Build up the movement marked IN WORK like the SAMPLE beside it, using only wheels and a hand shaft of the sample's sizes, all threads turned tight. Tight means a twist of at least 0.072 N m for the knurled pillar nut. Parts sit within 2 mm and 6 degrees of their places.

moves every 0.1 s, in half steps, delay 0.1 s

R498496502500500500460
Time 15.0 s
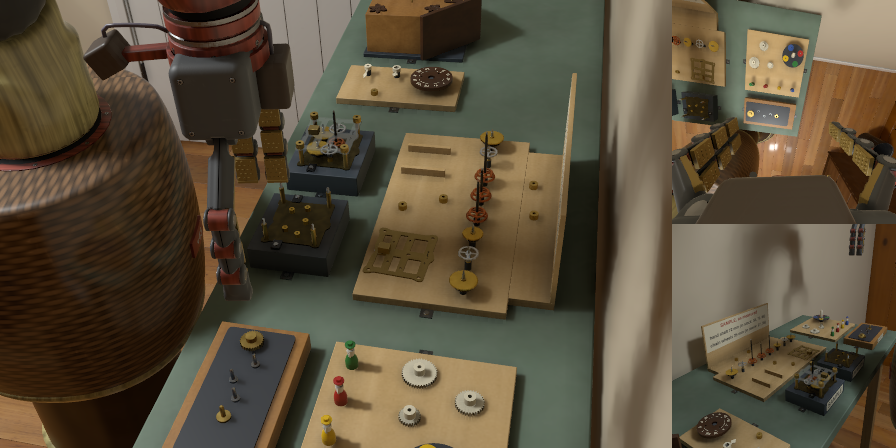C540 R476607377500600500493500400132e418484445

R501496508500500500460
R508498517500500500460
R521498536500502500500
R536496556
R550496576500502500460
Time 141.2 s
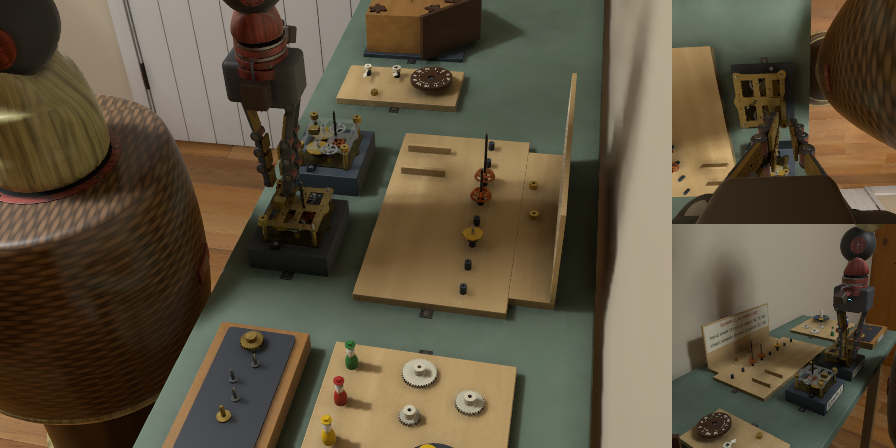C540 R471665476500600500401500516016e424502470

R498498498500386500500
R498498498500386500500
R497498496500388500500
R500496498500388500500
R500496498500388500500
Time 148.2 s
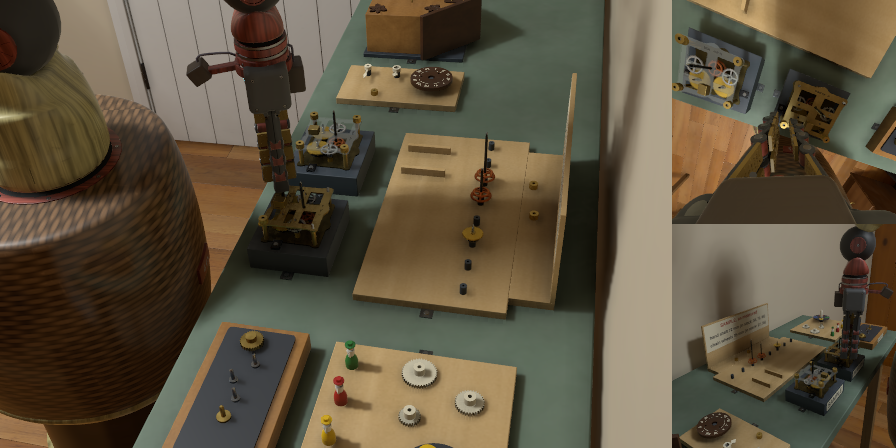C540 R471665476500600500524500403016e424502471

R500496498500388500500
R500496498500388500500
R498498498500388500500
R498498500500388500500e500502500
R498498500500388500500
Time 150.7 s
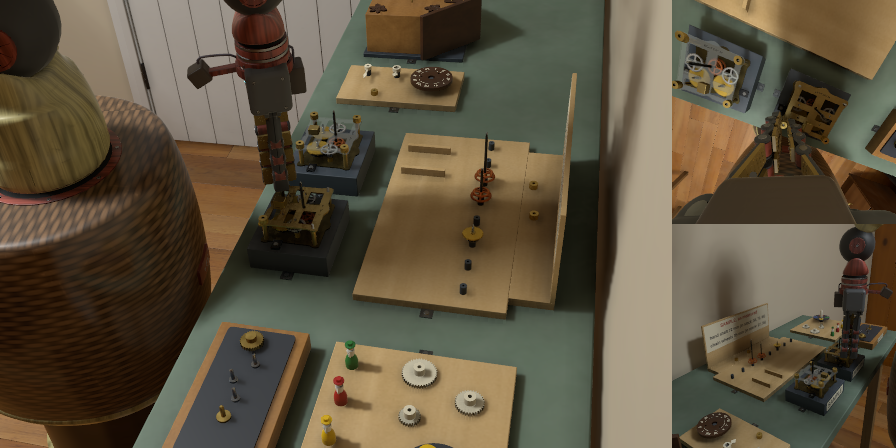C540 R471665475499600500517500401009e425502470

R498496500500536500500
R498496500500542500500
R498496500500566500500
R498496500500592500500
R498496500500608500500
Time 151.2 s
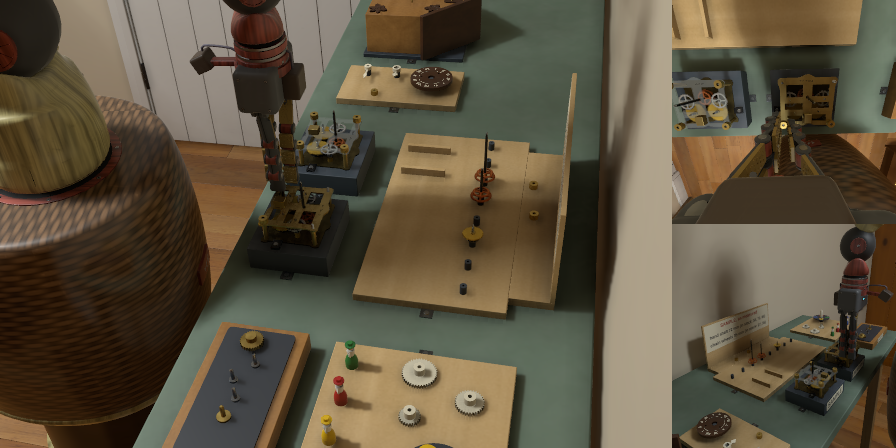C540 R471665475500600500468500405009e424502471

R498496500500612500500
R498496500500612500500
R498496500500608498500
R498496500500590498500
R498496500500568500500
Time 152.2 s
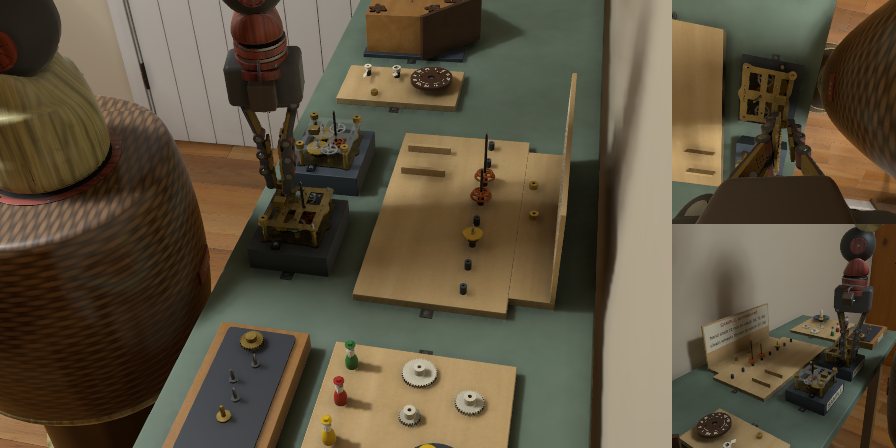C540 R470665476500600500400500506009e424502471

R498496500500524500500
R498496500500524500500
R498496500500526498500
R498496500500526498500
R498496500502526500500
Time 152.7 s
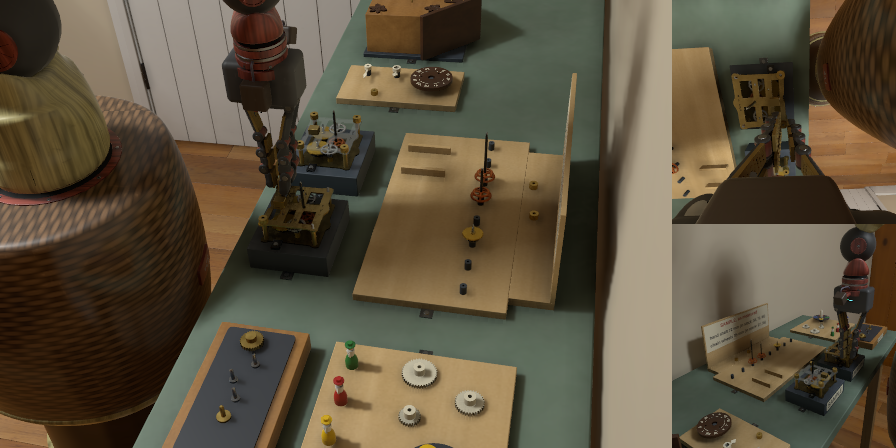C540 R470665476500600500404500529009e424502471

R498496500502524500500
R498496500500524500500
R498496500500524500500
R498496500500526500500
R498496500500526500500
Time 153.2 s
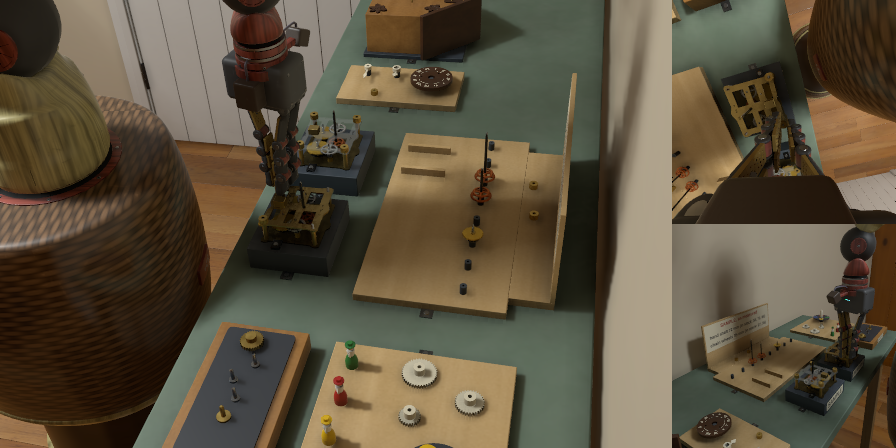C540 R470665476500600500413500549009e424502471

R498496500500526500500
R498496500500526500500
R498496500500524500500
R498496500502518500500
R498496500502512500500
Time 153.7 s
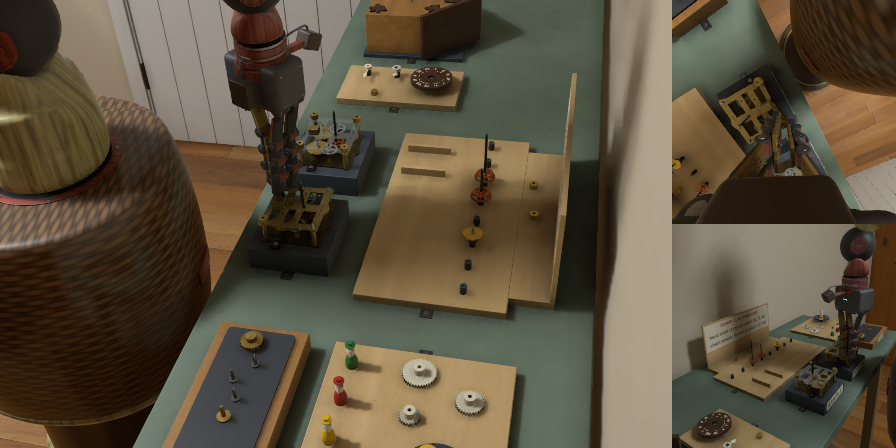C540 R470665476500600500426500567009e424502471

R498498498500498500500
hold
hold
hold
hold
R498498498500516500500
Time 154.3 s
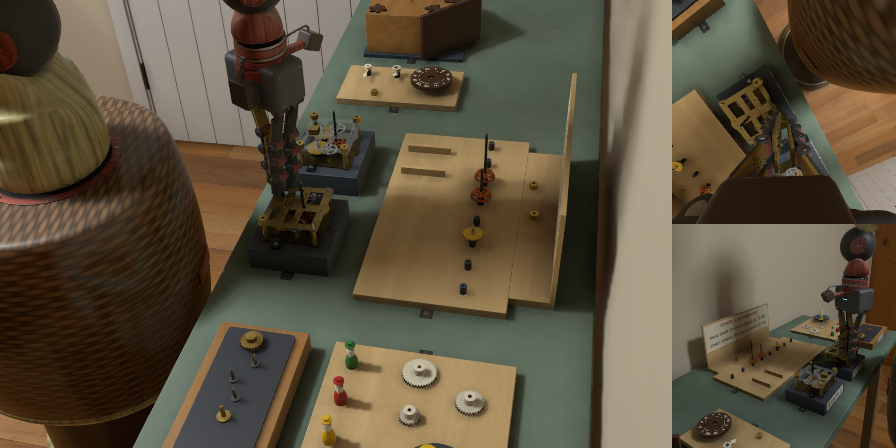C540 R470665476500600500426500567009e424502471

R498498498500528500500
R498498498500524500500
hold
R498498498500504500500
hold
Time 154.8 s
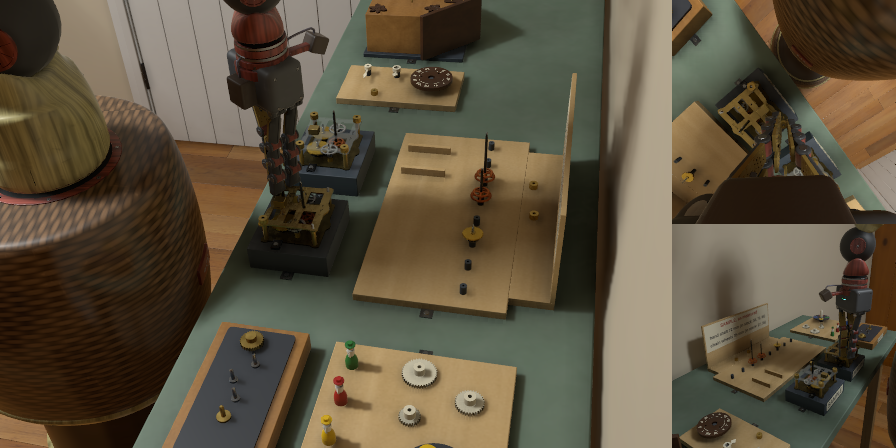C540 R471665476500600500436500577009e425502471

hold
R498498498500500500510
R498498498500500500507
hold
hold
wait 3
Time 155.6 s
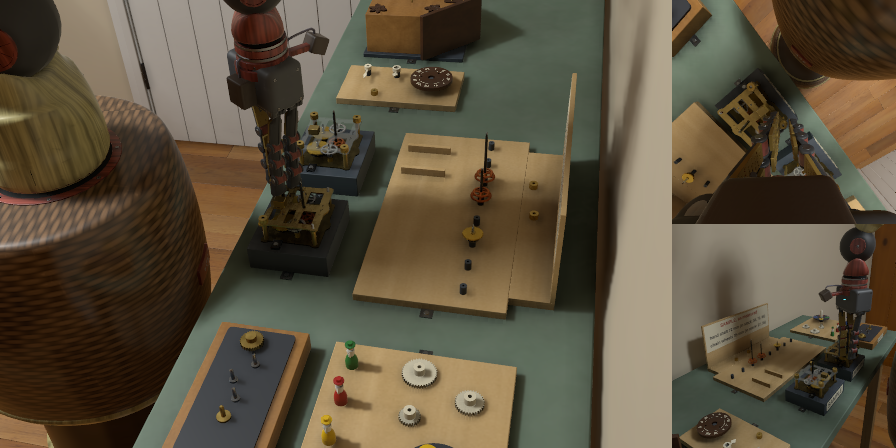C540 R470665476499600500436500577016e425502471

hold
R498480498500494500500
R500462498500484500504
R502440500500468498500
R508434497500452500500
R531448494500436500500
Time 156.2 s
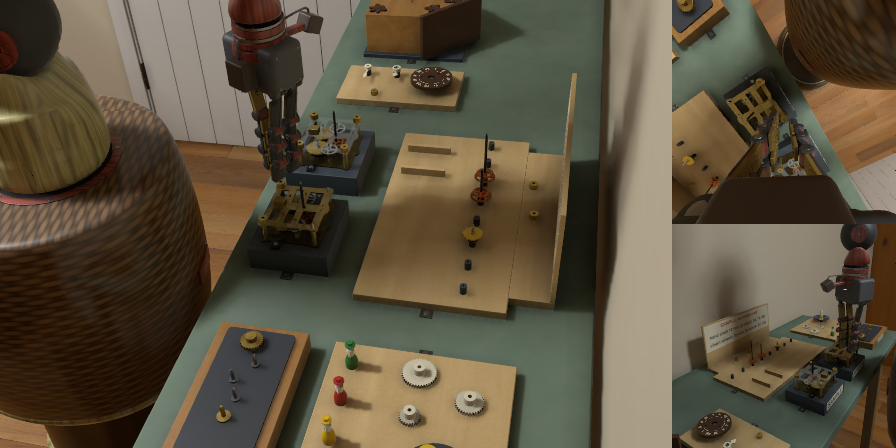C540 R471657476500600499425501566016e418500470

R563472490500422502500
R597492487500414502500
R621498486502410500500
R631498483502410500500
R631496481500410498500
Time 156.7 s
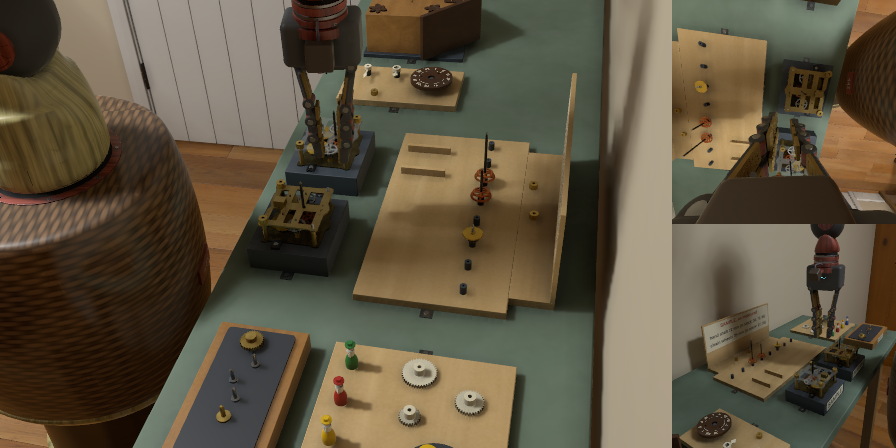C540 R493652474499600500400499501020e426500470

R631496483500408498500
R631496483500408498500
R631496483502410498500
R631498483502412498500
R631498483502418498500
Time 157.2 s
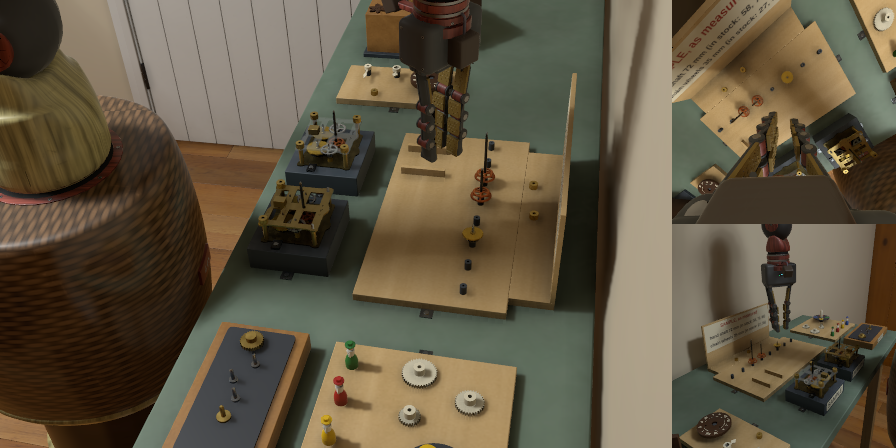C540 R527652470499600500429499430020e450508468

R625498484500428498500
R605500486499444496500
R579508490499460496500
R543532492500478498500
R518554496500490498500
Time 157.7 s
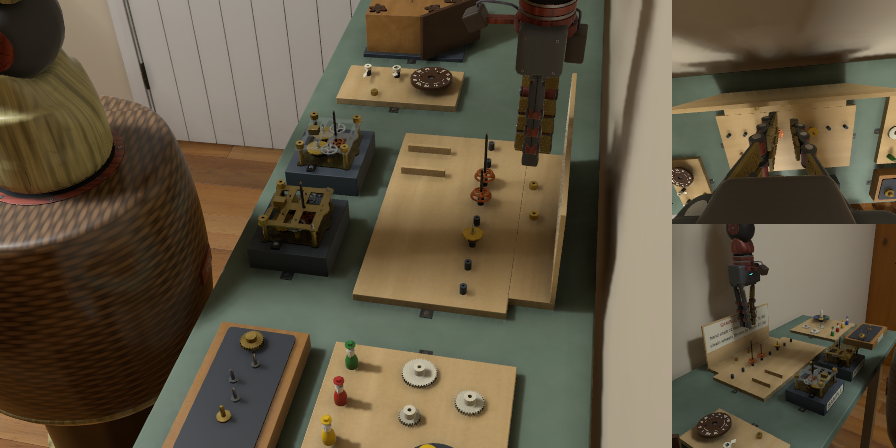C540 R554654466499600500473500404020e469520467

R502572498
R498572498
R496562499
R496544499
R498520500
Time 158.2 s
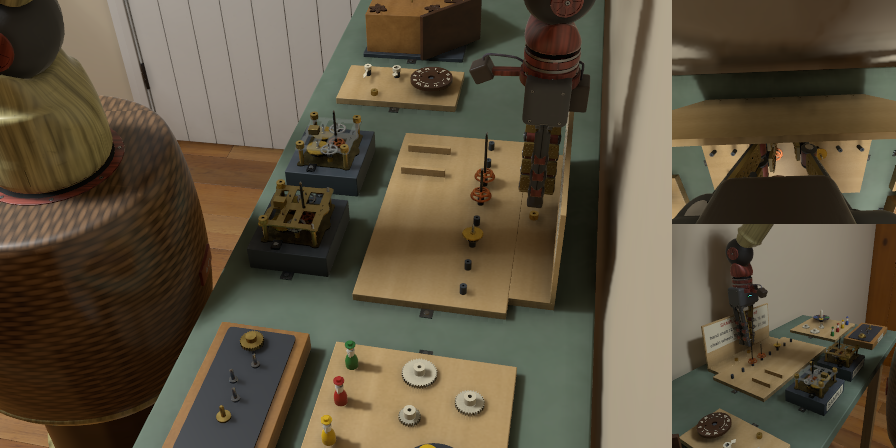C540 R555671466499600500475500403020e478529467

hold
hold
hold
hold
hold
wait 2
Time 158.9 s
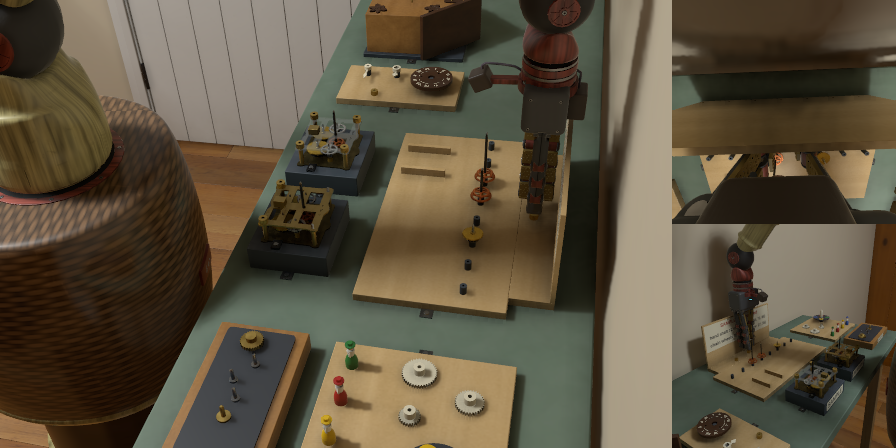C540 R555673466499600500475500403020e479531467

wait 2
R497508496
R497518496
R497524496
R500518498
R498510498
hold
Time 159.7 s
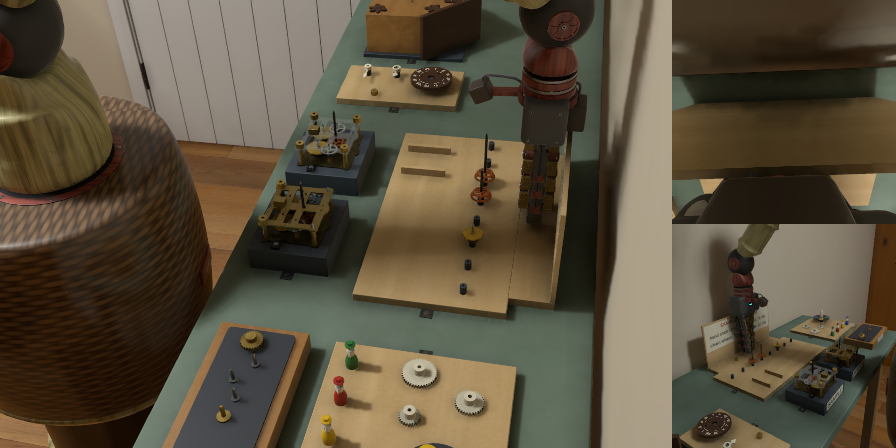C540 R555677466499600500475500403020e481534467

hold
R498496498500500500487
hold
hold
hold
hold
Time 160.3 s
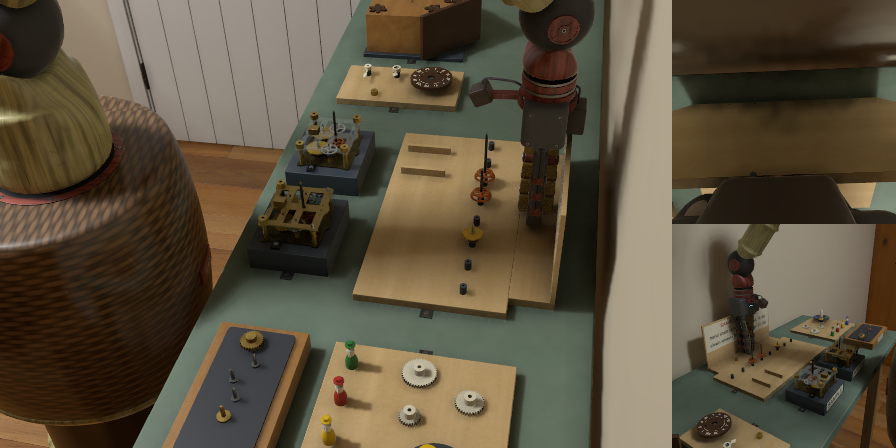C540 R555678466499600500475500403015e481534467

hold
hold
hold
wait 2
R498482498
R498462498
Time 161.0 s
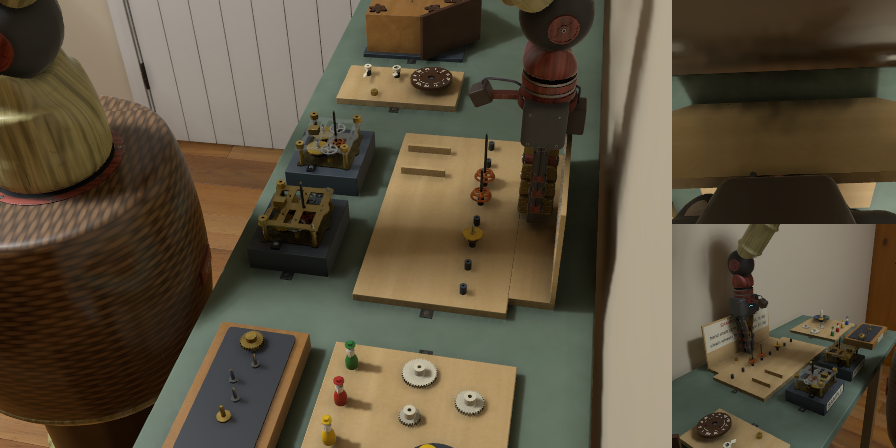C540 R555678466499600500475500403009e481534467

R498430498
R498408498
R498398498
R494406499500496500500
R479432497500484500500
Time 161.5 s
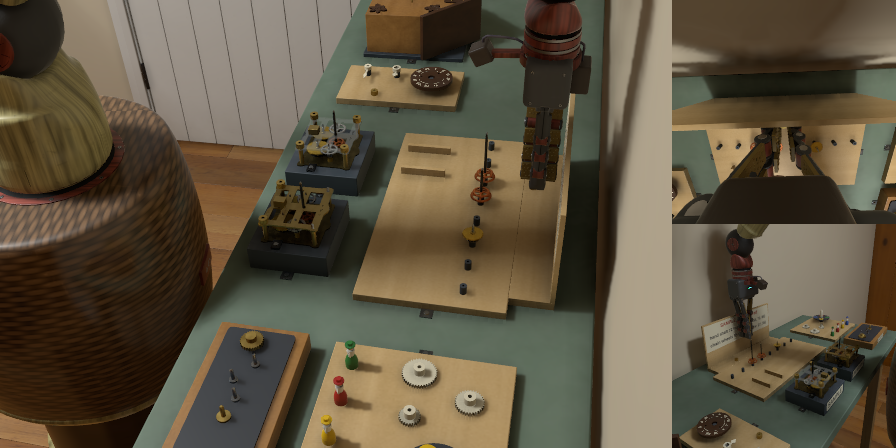C540 R555661466500600500475500403009e473525467

R461458493500468500500
R427480485500442502500
R401490483500418502500
R382496479502402500500
R378496480502392500500
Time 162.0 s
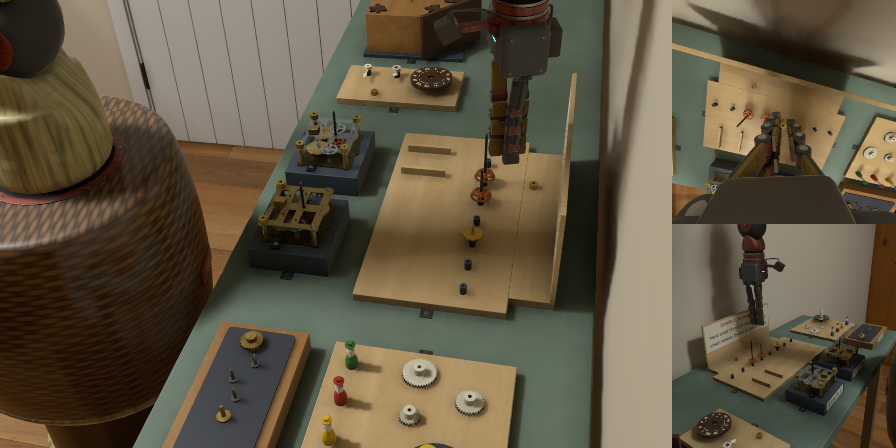C540 R542652464500600500513500401009e461515466

R376498478500388502500
R376498480498386502500
R376498478498386502500
R376498480500386502500
R376498478500388502500
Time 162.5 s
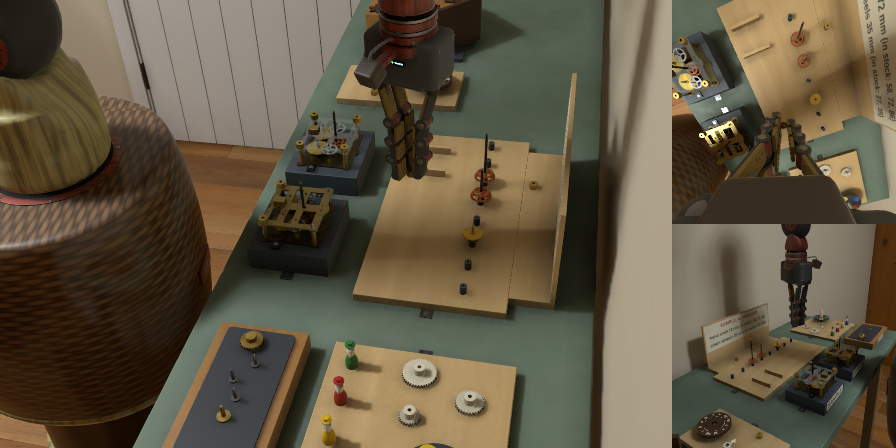C540 R511652459500600500589500455009e440505464

R378498480500388502500
R395500482500386502500
R418504487500388502500
R450524490500398502500
R475544495498412500500
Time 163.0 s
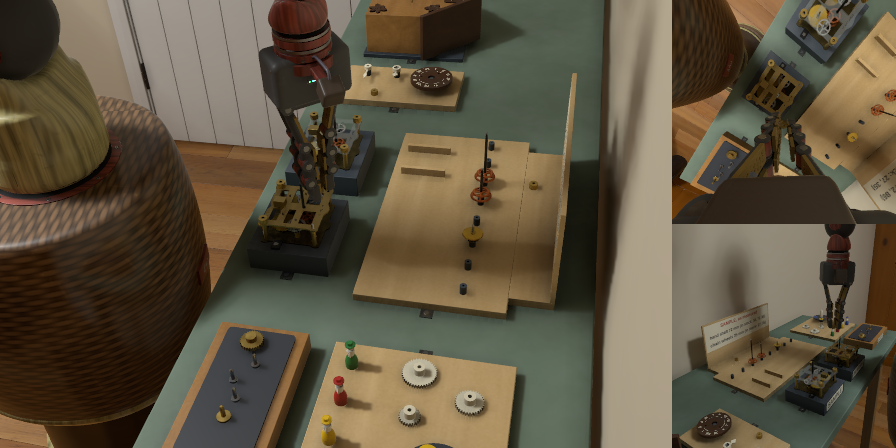C540 R483652454500600500587500549009e421500464

R492548497498436500500
R496536499500458500500
R498516498500480500500
hold
hold
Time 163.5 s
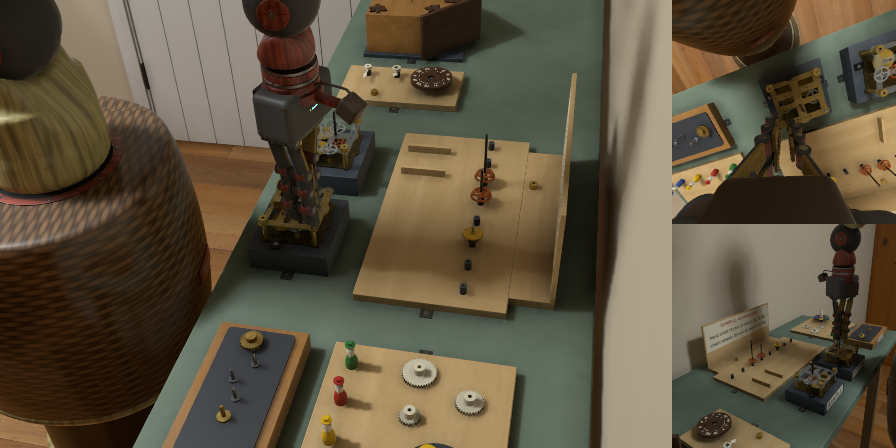C540 R480662454500600500552500586009e427503463

hold
hold
hold
hold
hold
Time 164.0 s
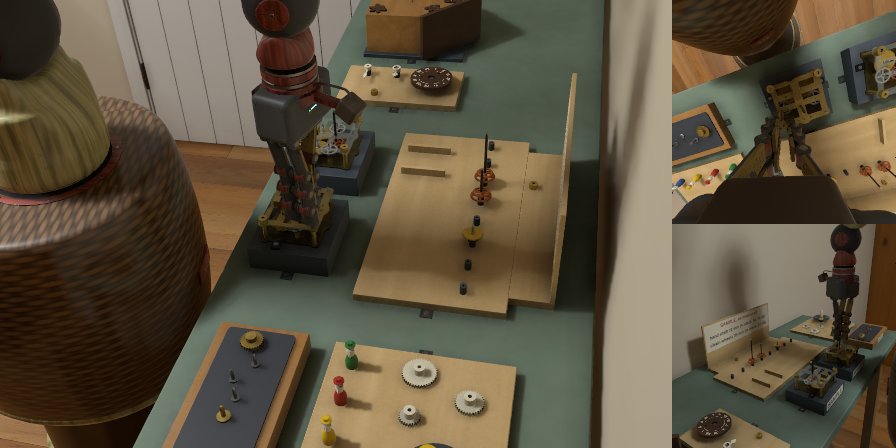C540 R480662454500600500552500586009e427503463

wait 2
R503502496
R507506493
R507508493
R503506496
R500506498
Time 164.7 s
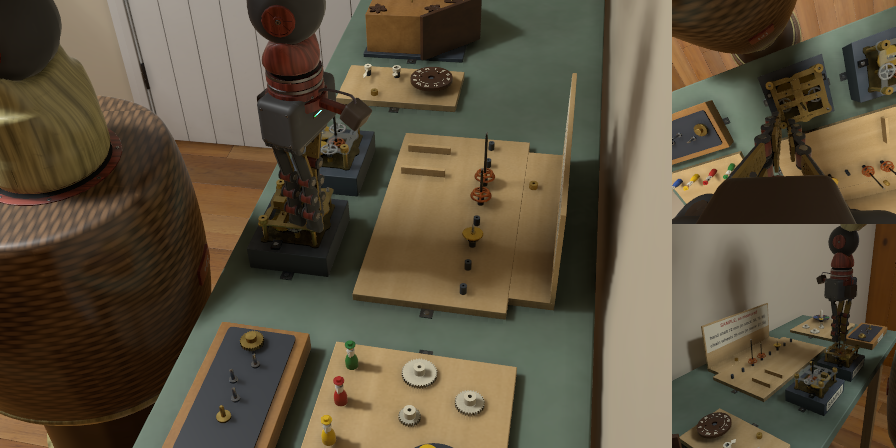C540 R482663453500600500552500586009e430504462

R498504500
R498504498
R498500498
hold
hold
R498500498500522500500
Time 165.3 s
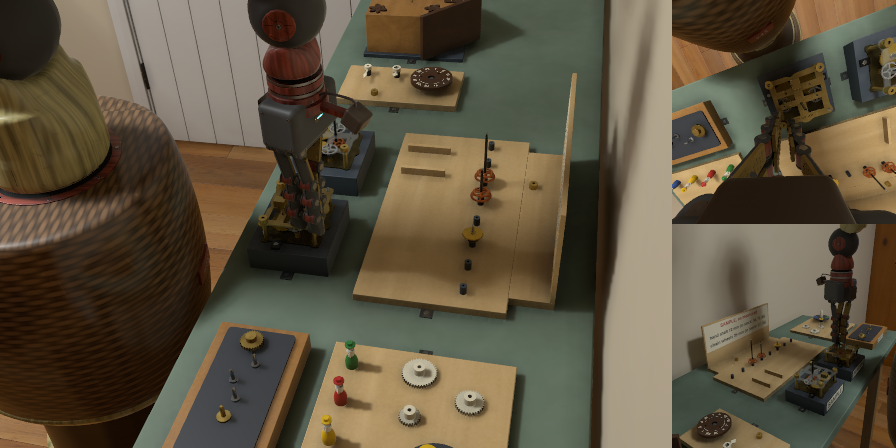C540 R482664453500600500552500586009e431504462

R498500498500546500500
R498500498500578500500
R498500498500600500500
R498500498500612500500
R498500498500614500500
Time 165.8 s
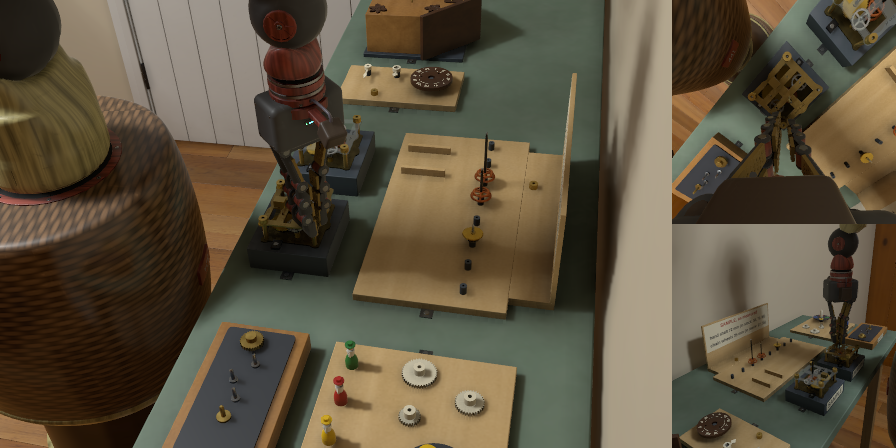C540 R482664453500600500590500543009e431504462

R498500498500616500500
R498500498500616500500
R498500498500616500500
R498500498500616500500
R498500498500616500500
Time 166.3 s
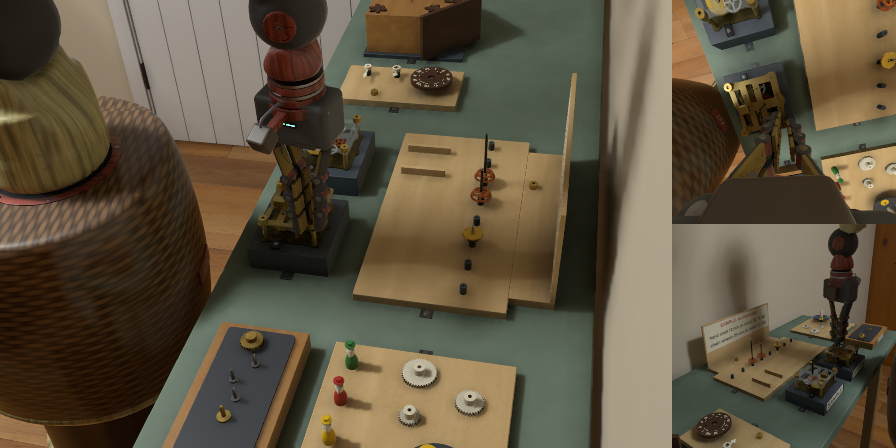C540 R482665453500600500585500448009e431504462

R498498498500614500500
R498498498500614500500
R498498498500614500500
R498498498498614500500
R498498498498610500500
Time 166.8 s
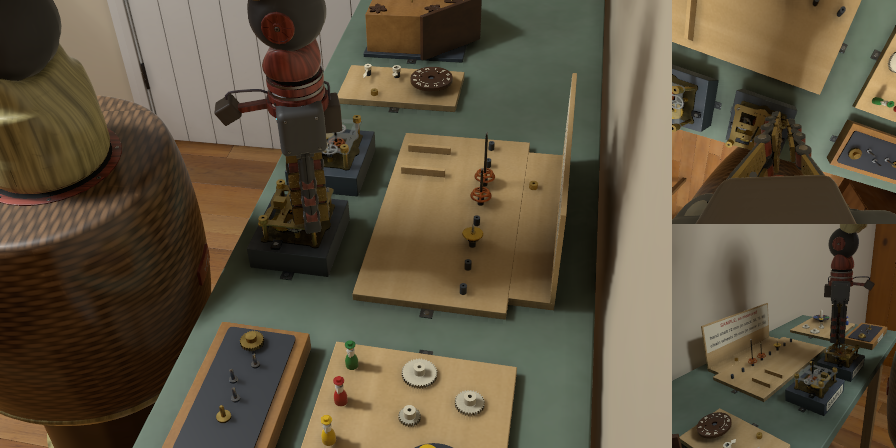C540 R482665452500600500512500401009e431504461

R498498498500584500500
R498498498500558498500
R498498498500542498500
R498498498500538500500
R498498498500536500500
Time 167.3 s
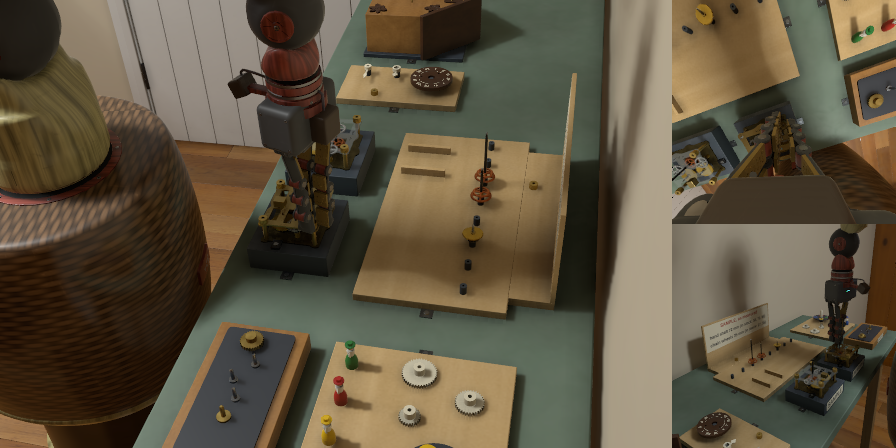C540 R482665452500600500444500417009e431504462

R498498498500542500500
R498498498500566500500
R498498498500594500500
R498498500500610498500
R498498500500614498500
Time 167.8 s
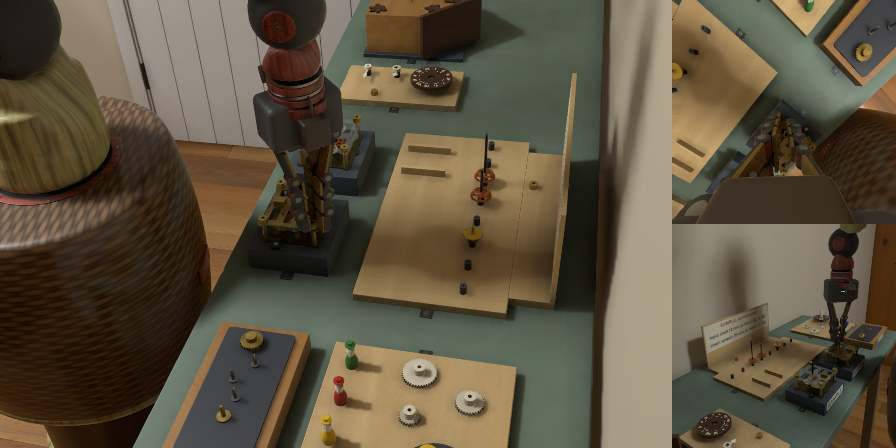C540 R482665453500600500408500462009e431504462

R498498500500614500500
R498498500500614500500
R498498500500614500500
R498498500500614500500
R500498498500614500500
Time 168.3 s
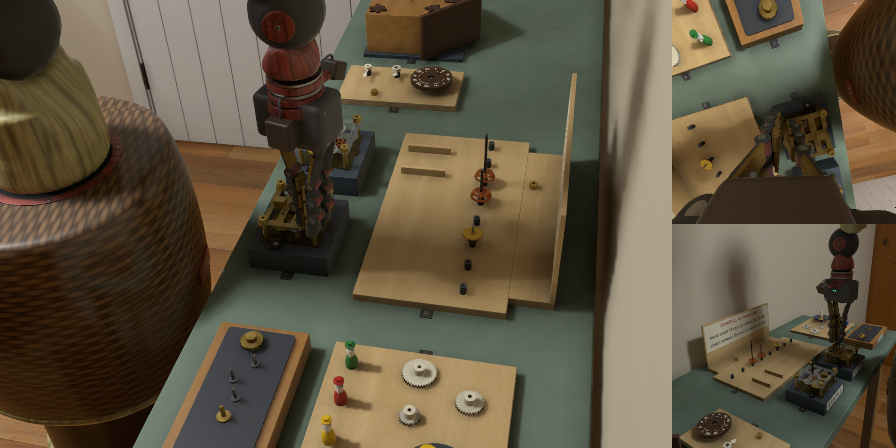C540 R482665453500600500418500557009e431504462

R500498498500608500507
R498498498500578498500
R498498498500542498500
R498498498500522500500
R498498498500518500500
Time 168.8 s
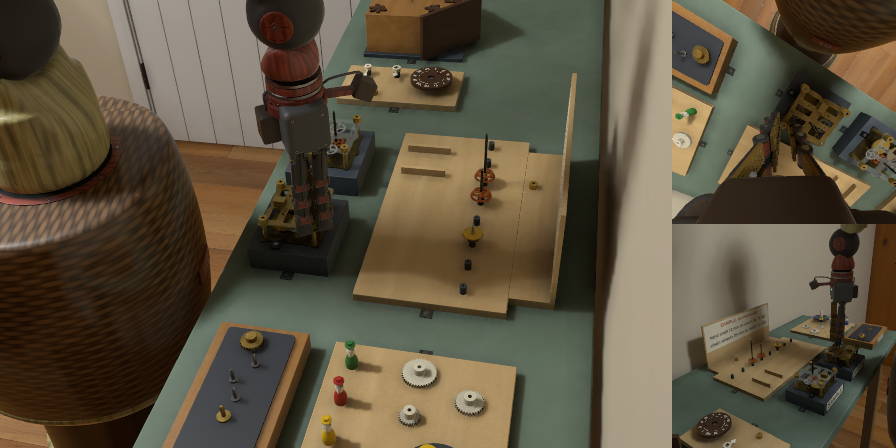C540 R482665453500600500472500596016e431504462

R500498500500518500500
R498498500500516500500
R498496500500510500500
R498496498500500500500
R498496498500480500500
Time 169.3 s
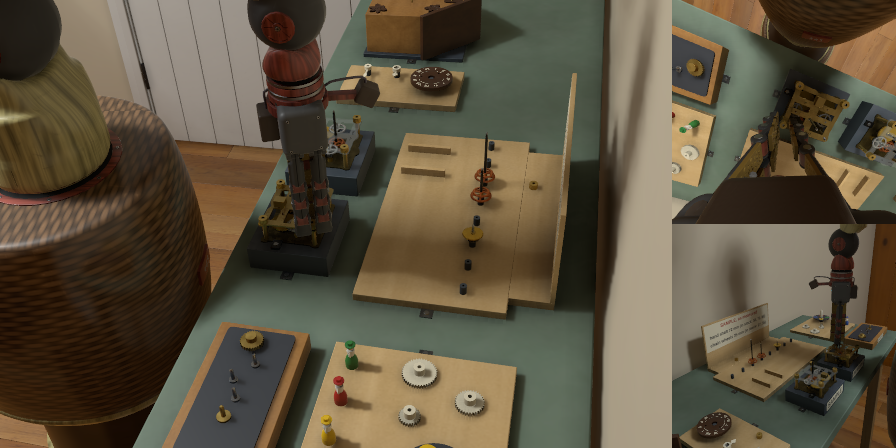C540 R482665453500600500484500599016e431504462

R498498498500456500500
R498498498500426500500
R498498498500402500500
R498498498500390500500
R498498498500388500500
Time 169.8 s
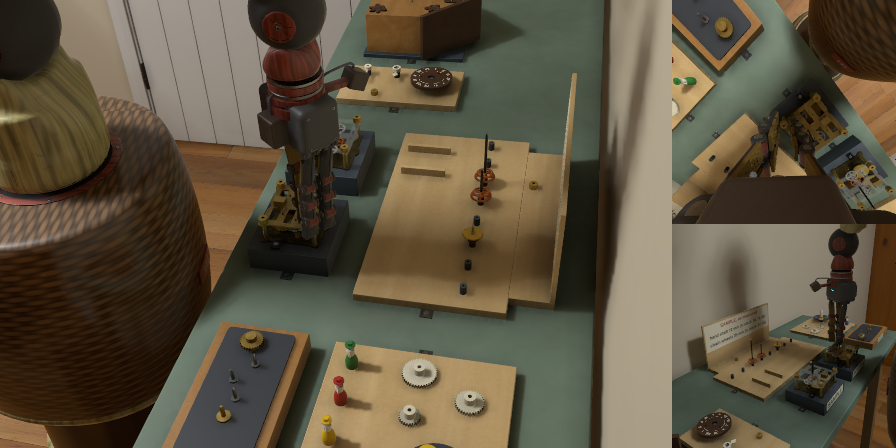C540 R482665453500600500433500574016e431504462

R496496499500388500500
R496496499500386500500
R498496498502386500500
R500498498502388500500
R500498498500388500500
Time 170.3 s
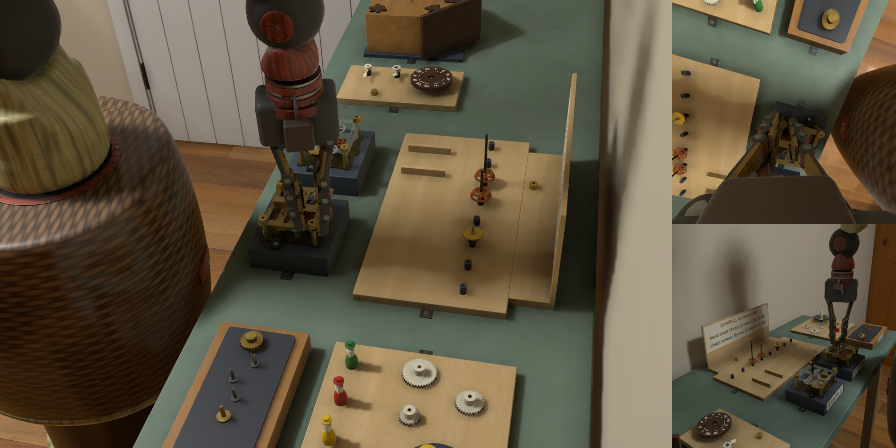C540 R481665453500600500401500485016e431504462

R498498498500388500500
R498498498500388500500
R498498498500388500500
R500496498500388500500
R500496498500388500500
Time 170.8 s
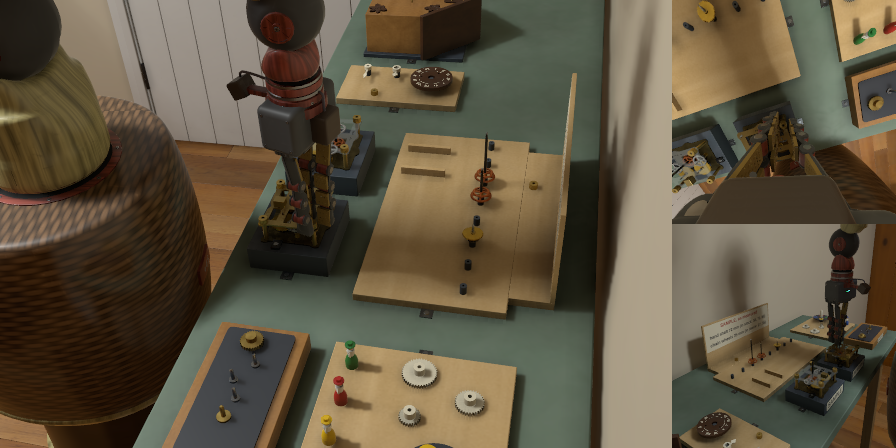C540 R482665452500600500458500409016e431504462

R500498498500388500500
R498498500500388500500
R498498500500386500500
R498496500500386500500
R500498498500388500500
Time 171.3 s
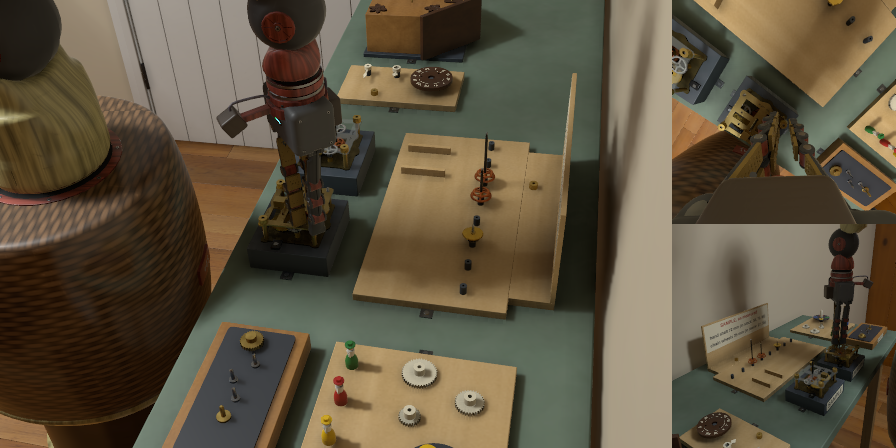C540 R482665452500600500553500415016e431504462

R500498500500388500500
R500498500502388500500
R498498500500392500491
R498498498500410500500
R498498500500434500500
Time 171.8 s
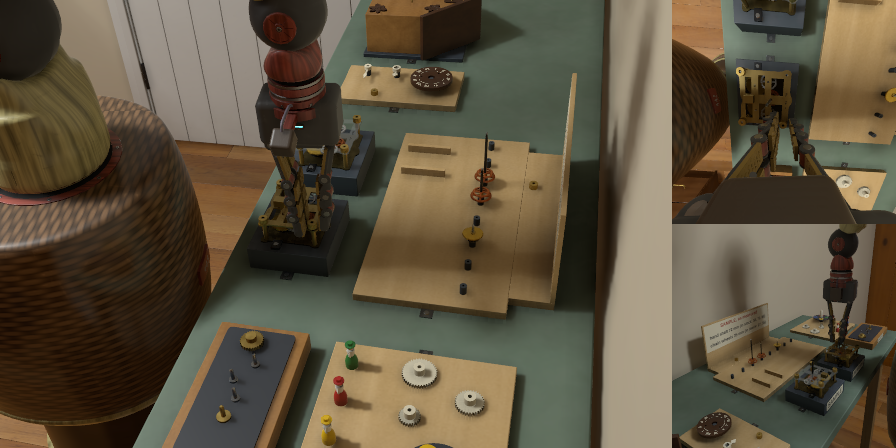C540 R482665453500600500600500494016e431505462

R498496498500464500500
hold
hold
hold
R498496498500522500500
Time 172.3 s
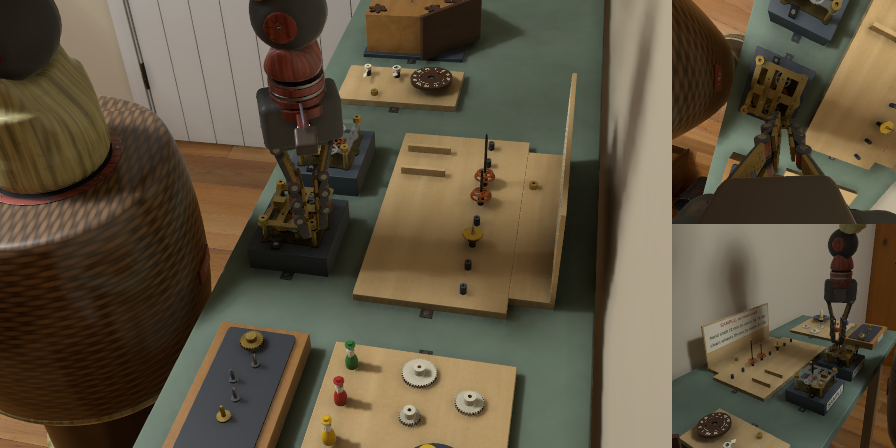C540 R482665453500600500599500517010e432505462

R498496498500546500500
R498496498500576500500
R498496498500598500500
R498496498500610500500
R498496498500612500500
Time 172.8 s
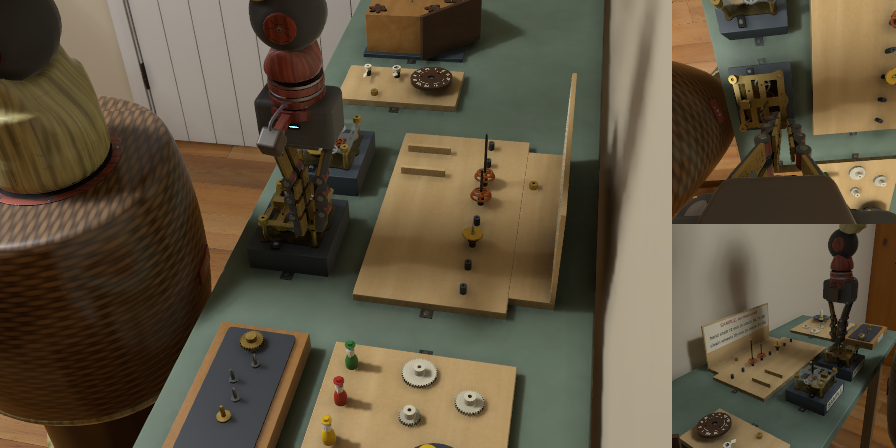C540 R482665453500600500592500461009e432505462

R498496498500612500500
R498496498500612500500
R498496498500614500500
R498496498500614500500
R498496498500612500500
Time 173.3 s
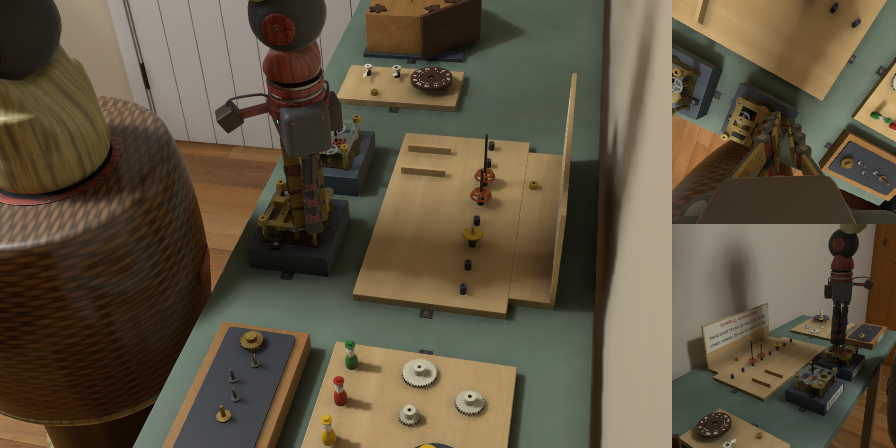C540 R482665452500600500527500404009e431505461

R498496498500612500500
R498496498500612500500
R498496498500612500500
R498496500500612500500
R498496500500612500500
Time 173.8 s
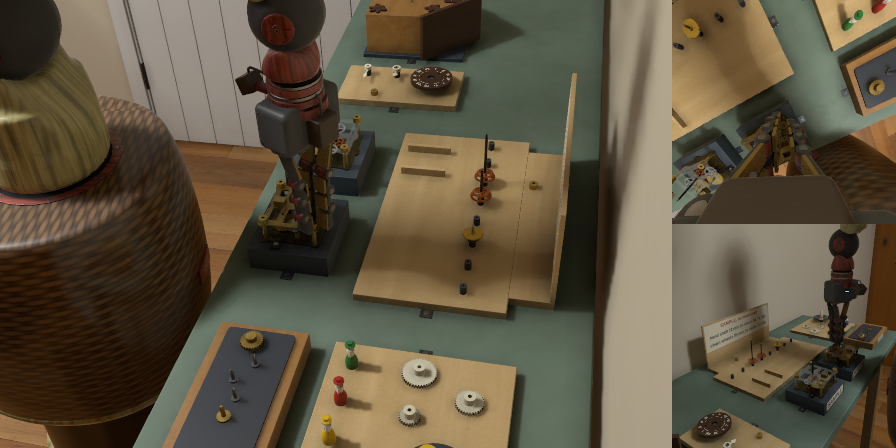C540 R482665452500600500435500424009e431505461

R498496500500612500500
R498496500500614500500
R498496500500614500500
R498496500500612500500
R498496500498612500500
